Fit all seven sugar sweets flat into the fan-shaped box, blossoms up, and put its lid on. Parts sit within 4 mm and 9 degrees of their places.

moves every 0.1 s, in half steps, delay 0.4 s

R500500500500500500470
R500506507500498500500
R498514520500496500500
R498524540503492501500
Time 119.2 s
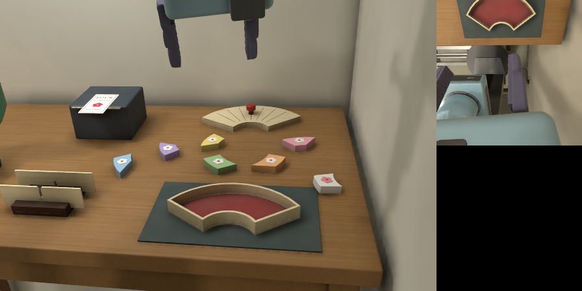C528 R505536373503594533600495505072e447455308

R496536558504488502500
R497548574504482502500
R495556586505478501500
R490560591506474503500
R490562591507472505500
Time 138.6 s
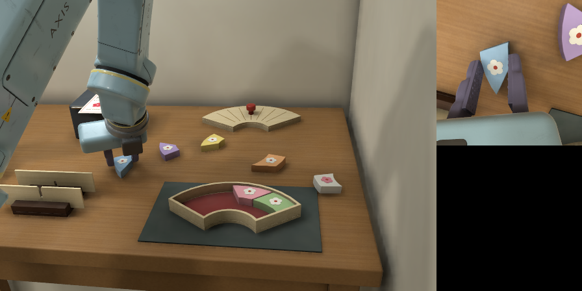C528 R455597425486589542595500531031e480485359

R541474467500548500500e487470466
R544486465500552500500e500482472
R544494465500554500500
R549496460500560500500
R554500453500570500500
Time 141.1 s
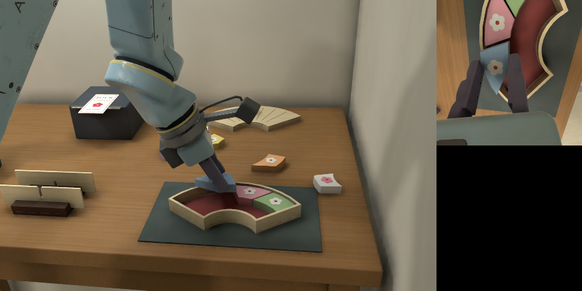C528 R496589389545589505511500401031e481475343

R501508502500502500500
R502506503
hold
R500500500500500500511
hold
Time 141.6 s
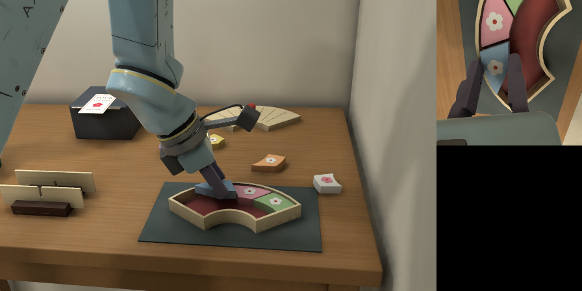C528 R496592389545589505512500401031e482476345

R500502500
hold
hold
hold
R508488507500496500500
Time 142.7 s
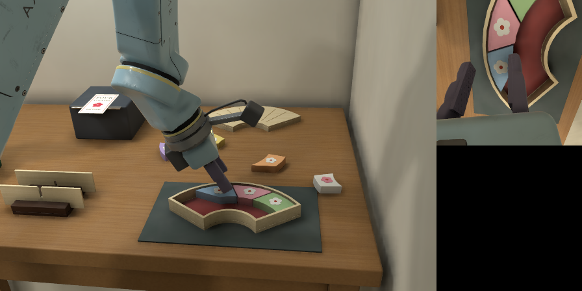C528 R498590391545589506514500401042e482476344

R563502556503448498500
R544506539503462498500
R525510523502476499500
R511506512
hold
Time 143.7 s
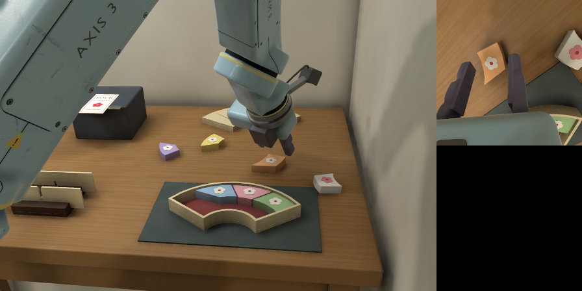C528 R523590415530588537578499438042e498486341

R495520503
R497520502
R497518502
hold
R498502501500500500488
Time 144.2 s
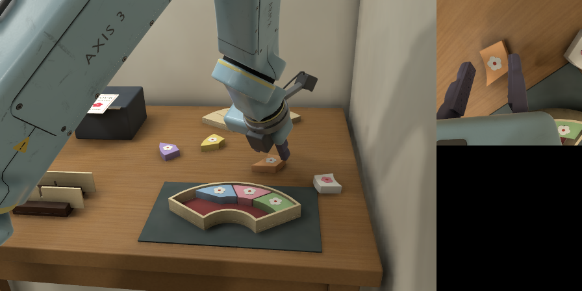C528 R521593416529588537579500439042e499488342

R500500500
hold
hold
R500498500500500500497
R499484498
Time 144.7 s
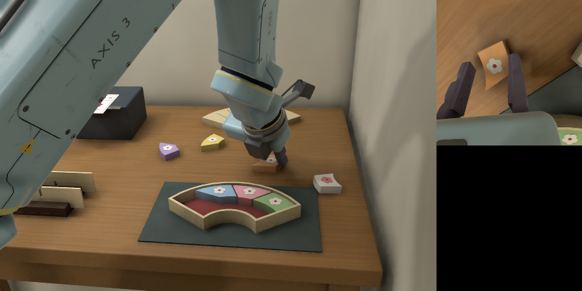C528 R520596416529588538579500439039e500490344

R496470498500506500500
R493466492500530500500
R489470488500556500500
R481476483500568500500
R477482481500572500500e465488527
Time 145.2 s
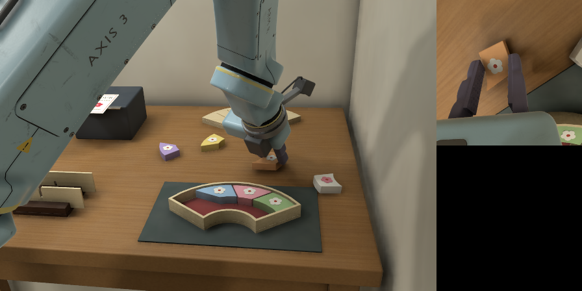C528 R520594416529588537579500438030e500489343

R477490481497574499500e473498529
R477494481497574499500
R476496479498572501500
R476496479500572500500
R475498480499572498500
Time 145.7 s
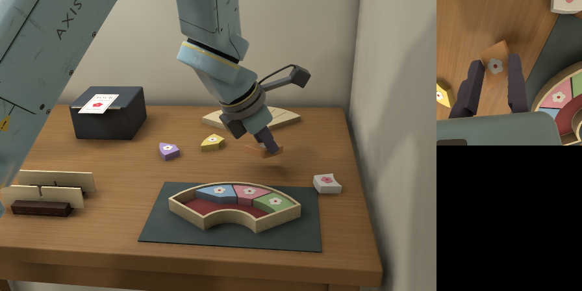C528 R516587412544588516534501406030e490483347

R474498483497572499500
R474500483498572501500e500518523
R476502482500572500500e506518518
R476500482500572500500
R472500484498572501500
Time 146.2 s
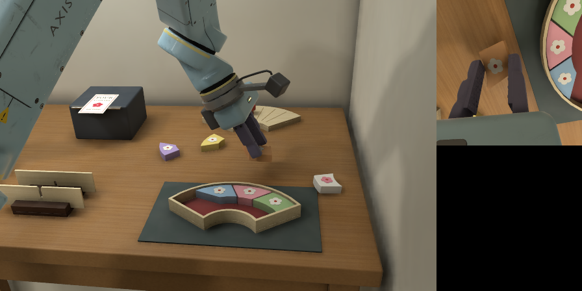C528 R509586406545588484466500406030e484484355

R473500486498572501500
R471500487498572501500
R470500485498572501500
R470500485500572500500e518506492
R471500487500572500500
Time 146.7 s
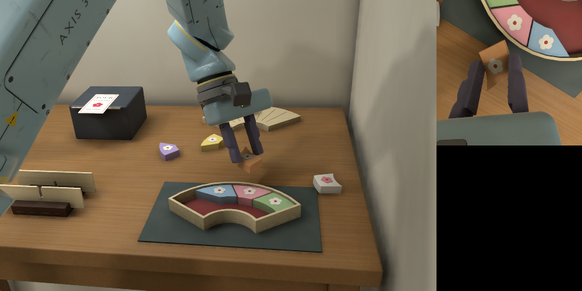C528 R502586401524588459413500450030e484488360

R470500488498574501500
R468500489498572501500
R468500489500570500500
R468500489500572500500
R468502489500570500500
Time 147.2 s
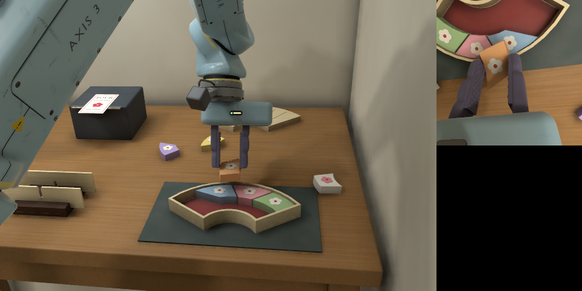C528 R494586397491588453402500518030e487490359

R474506492500558500500e508486474
R483508494498542501500
R494506497498522501500
hold
R500500500
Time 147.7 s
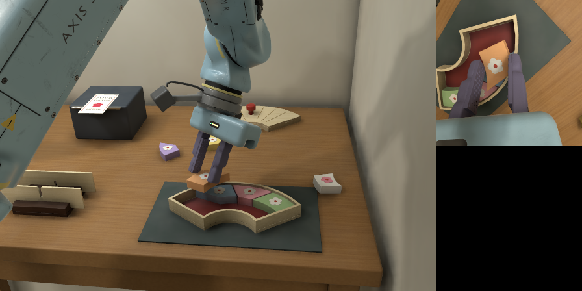C528 R485587394464588469434500575030e489487353

hold
R500500500500500500500
R495502496500502500500
R491504492500504500500
R493504492
R497506495
R499508498
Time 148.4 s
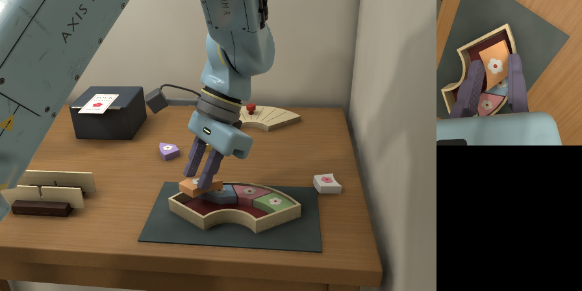C528 R484588393460588473445500584030e490486351

R499510498
R500512500
R498512501
R498510504
R495506503
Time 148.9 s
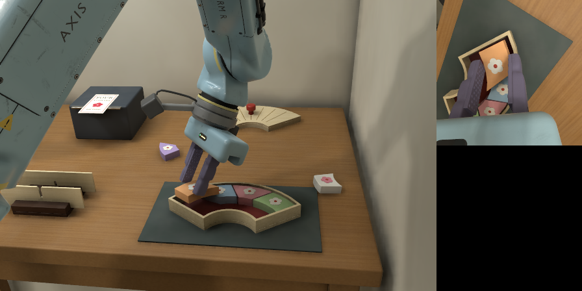C528 R482590392459588474447500585030e490485351

R497504502
R498502501500500500512
hold
hold
hold
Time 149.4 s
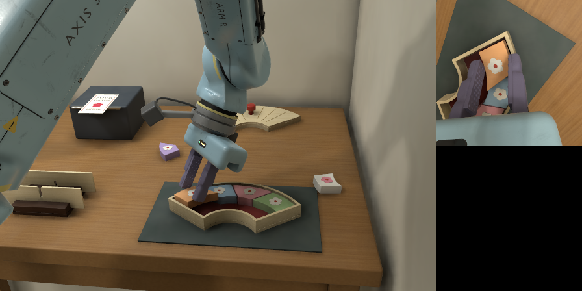C528 R482592392459588474447500585030e491487352

hold
hold
R501490506500492500500
R504480511500480500500
R509482520500458500500
R515490526500436500500
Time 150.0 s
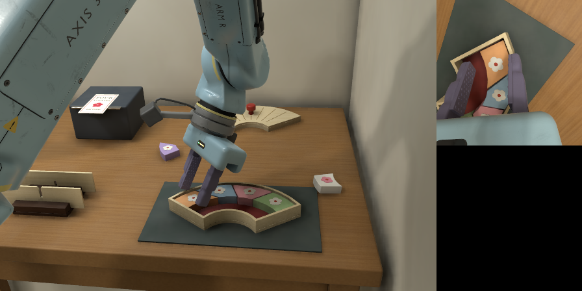C528 R482593392459588474447500585042e491487352

R515496530500428500500
R514498529502426499500
R515498526502426499500
R515500526500426500500
R515500526500426500500e484512523
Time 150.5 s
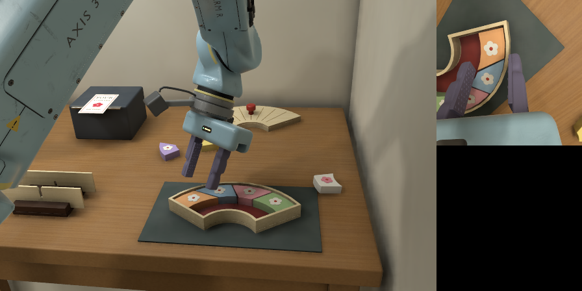C528 R484589397469588463424500565042e489489357

R516500528500426500500
R516500528500428500500
R514500529502428499500
R514500529502426499500
R513500527502426499500
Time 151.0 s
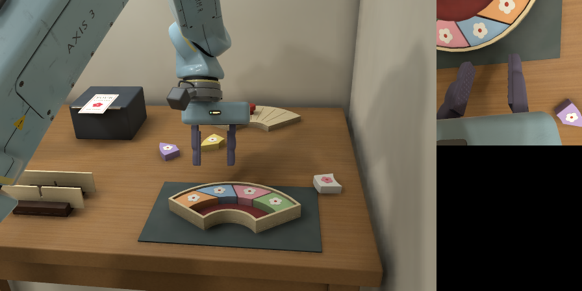C528 R488589404500588452400500499042e483493365

R513500530501426497500e491490496
R511500531500428500500
R511500531500428500500
R511500531502426499500
R512498532502426499500
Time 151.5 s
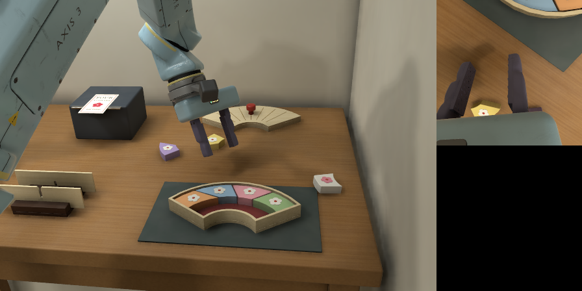C528 R492589412531588464425500434042e478492368

R512500532500426500500
R510500533500428500500e518492480
R507500535502428499500
R507500535503426501500
R508500537501426502500
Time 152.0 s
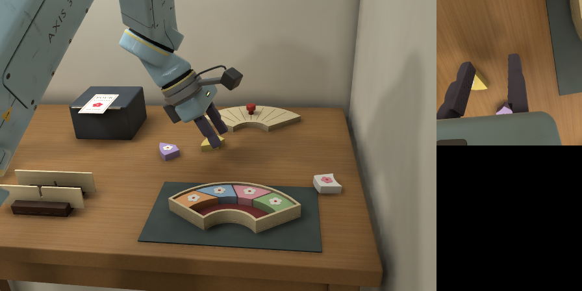C528 R495588421548587493486500401042e477489365

R509502539500426500500
R506504538502430499500e542514480
R505506529503442501500
R506508518501460502500
R502506511500478500500
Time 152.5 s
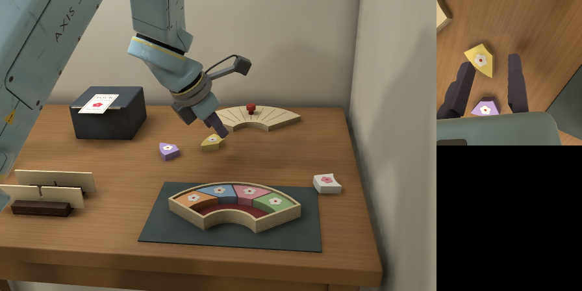C528 R496588431541587526554500416042e483487359

hold
hold
R495510503
R490518503501500502500
R490520503
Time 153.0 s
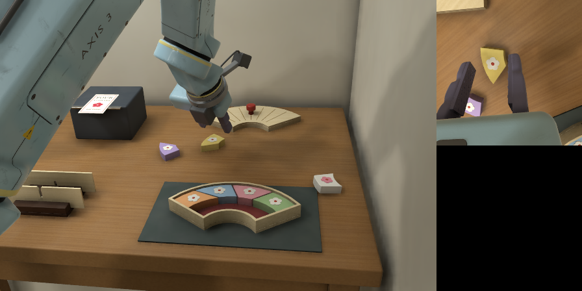C528 R497590438525587542586500449042e491491356

R497518502
R497518502
R497518502
hold
R500504500500500500488
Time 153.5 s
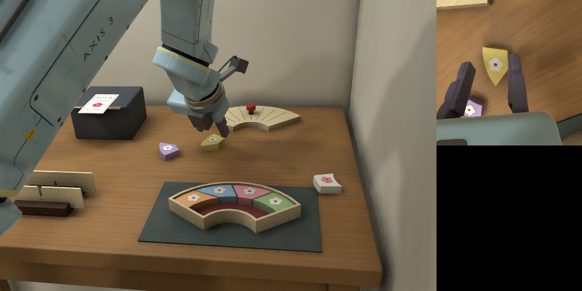C528 R496593438524587542586501449042e491492358

hold
hold
hold
R500498500500500500497
R500484500
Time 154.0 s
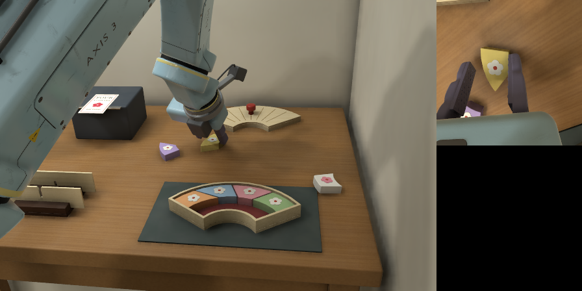C528 R495596439524587542586501449042e491494360

R501468495500504500500
R506460474500522500500
R510458450500542500500
R513470430498558501500e472460475
R516486419498566501500e476468482
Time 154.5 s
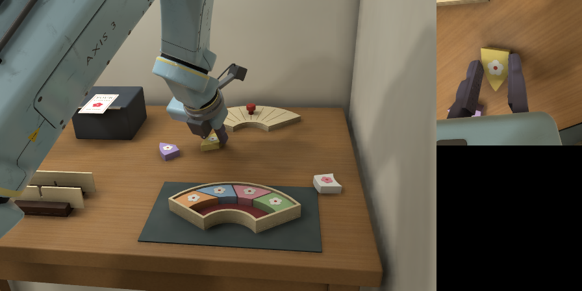C528 R495595439524587542586501449031e491493359

R516496417497572499500e477476488
R513498419499572498500e480482493
R514502420500572500500
R513502423498572501500
R510500422498572501500
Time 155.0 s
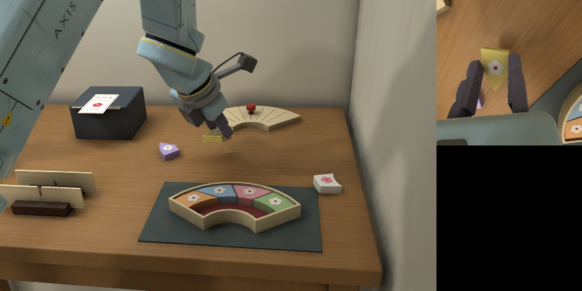C528 R498587427537588531564501423031e484483353

R509500421497572499500
R510502418497572499500
R508502419498570501500e513498483
R508502422498562501500e517496478
R507502429498554501500e516496479
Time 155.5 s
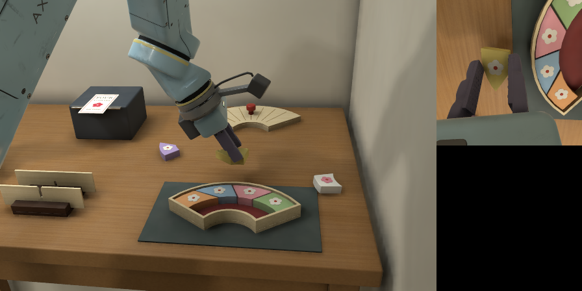C528 R503586403548588498494501400031e481479351

R505508449500538500500
R503510468500524500500
R501508486498512501500
hold
hold
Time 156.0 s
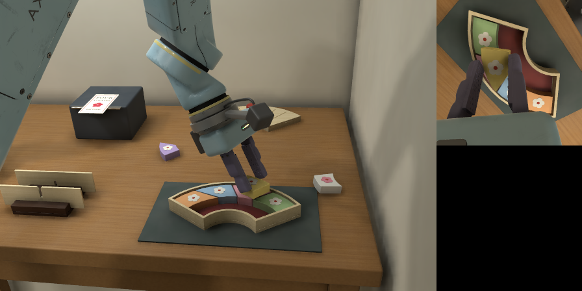C528 R505587381538588470437500422031e483478346

hold
R501500502500496500500
R502502503500494500500
R502504503
R503504501500498500500
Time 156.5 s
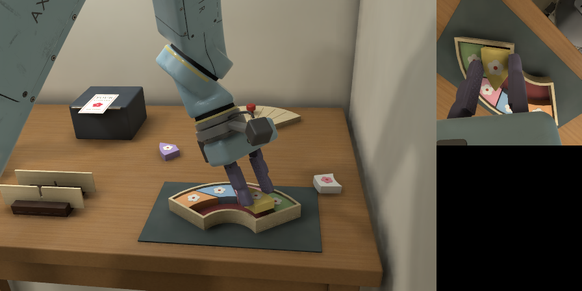C528 R506588377534588465429499430031e485479346

R502506499
R500510500
R501512502
R500510500
R499508498502502499500
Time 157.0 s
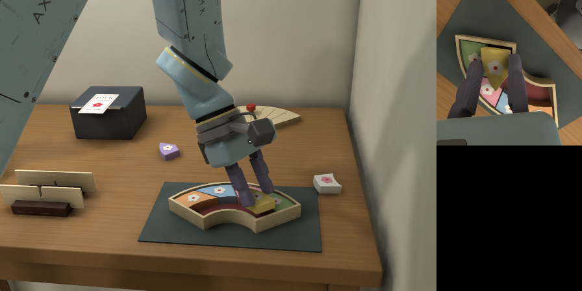C528 R506589377535588466431499428031e485479346

R499506498502504499500
R499504498500504500500
R500502500500502500511
hold
hold
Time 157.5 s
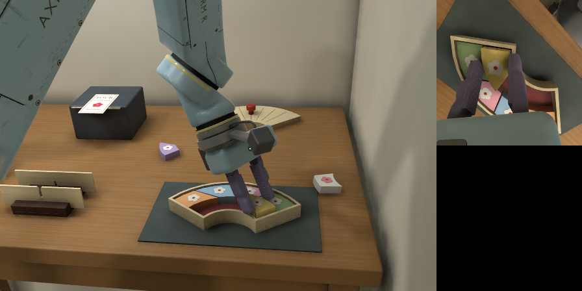C528 R506592377535588467430500428031e486480348

hold
hold
hold
R507490505498498501500
R519480512
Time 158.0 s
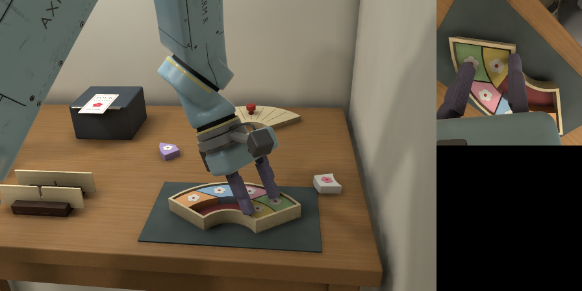C528 R506592377534588466429500429042e486481348

R540482525499494498500
R561490541498488497500
R578496554495486496500
R584500557495484496500
R578502552498484497500e530538520
R561502541498488497500
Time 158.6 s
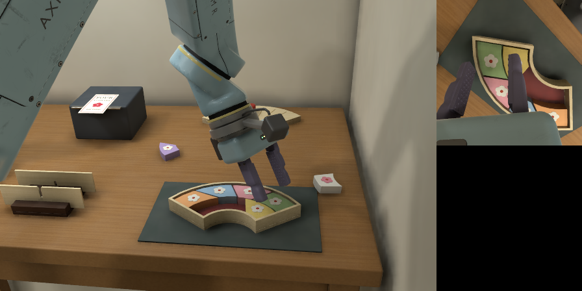C528 R513589381536587466432500427042e486481347

R542506529499492498500
R524510518499494498500
R513506506
R504502502
hold
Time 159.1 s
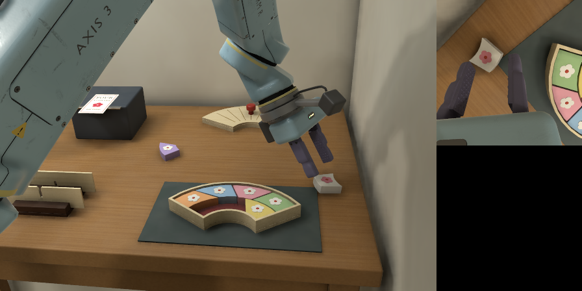C528 R532589395542585468442499419042e493490353

hold
R506506503502500499476
R515512505
R515516505503502501500
R508516502
R503516501
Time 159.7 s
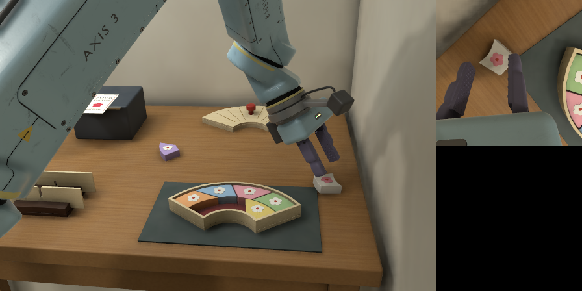C528 R534590397544585469443499418042e494492355

R501514502
R500508500
R500506500500498500500
R501506506500490500500
R502506515500480500500
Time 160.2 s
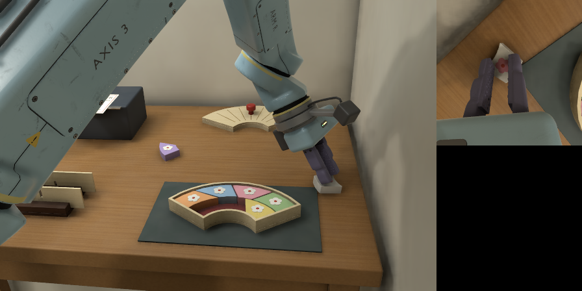C528 R537594398543585470443500418018e496495356

R501506522500474500500
R501506525500468500500
R500506528500466500500
R501506530501466502500e506502494
R503506529501466502500e509502492
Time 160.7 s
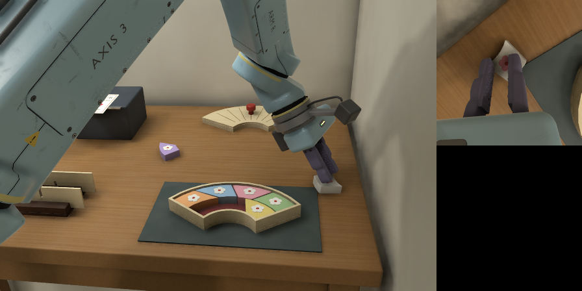C528 R537594400546585474451501413018e496495357

R505504525502466499500
R505504525502468499500
R505502525500468500500
R503500526500466500500
R500498528502466499500
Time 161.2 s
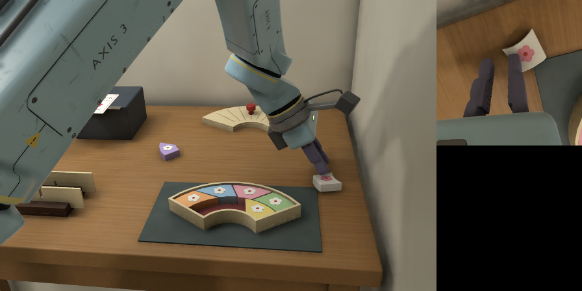C528 R537595406551585488477500403018e496495356

R499498526502468499500
R501500525500468500500
R501500522500472500500
R501498518500480500524
R501488509499496503500
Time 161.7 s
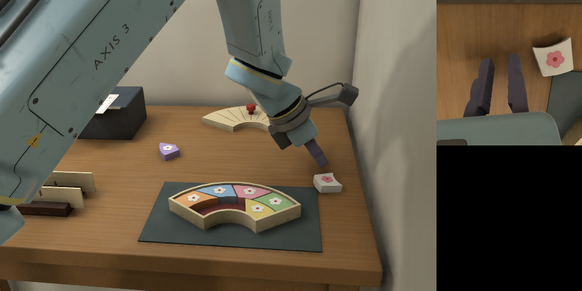C528 R538595414553585506511501401018e497495355

R497478499499516503500
R494474494498542504500e492500509
R491476492495564507500
R490484483495572512500
R490488478495570512500
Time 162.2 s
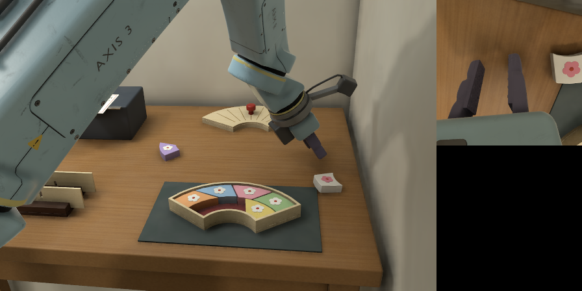C528 R538594418551585515528500404030e498494354

R492498479498558508500
R495506487499542505500
R499506491500524504500
R501502497499508503500
hold
